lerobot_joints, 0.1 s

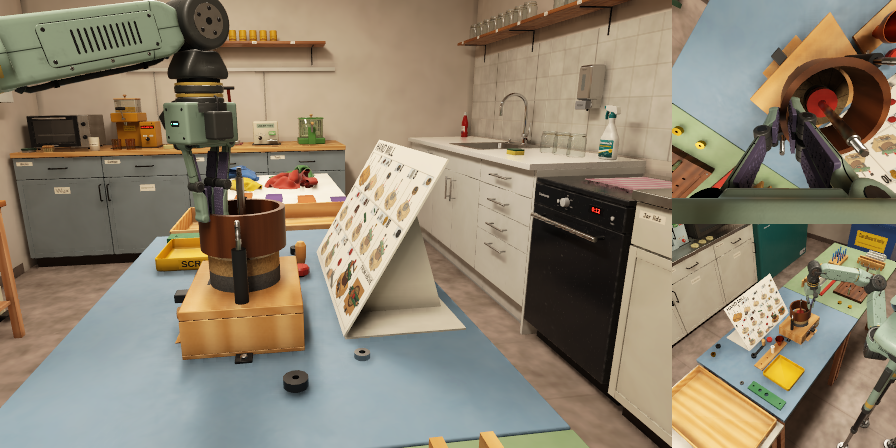R joints 56 118 -71 97 -59 103 -95, 677 5 198, 0 0 -100, 58 81 0, 11. Torso joints 596. Base. Camera 882 -630 337, -4 97 -25, 100 3 -1
{"j1.pos": 55.6, "j2.pos": 117.9, "j3.pos": -71.0, "j4.pos": 96.7, "j5.pos": -58.9, "j6.pos": 103.4, "j7.pos": -94.6, "grip.pos": 9, "t1.pos": 595.9, "forward.pos": 0.0, "left.pos": 0.0, "turn_left.pos": 0.0}

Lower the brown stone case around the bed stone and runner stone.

{"j1.pos": 55.8, "j2.pos": 117.7, "j3.pos": -71.0, "j4.pos": 97.3, "j5.pos": -59.0, "j6.pos": 103.0, "j7.pos": -94.4, "grip.pos": 0, "t1.pos": 595.9, "forward.pos": -0.1, "left.pos": 0.2, "turn_left.pos": 0.0}
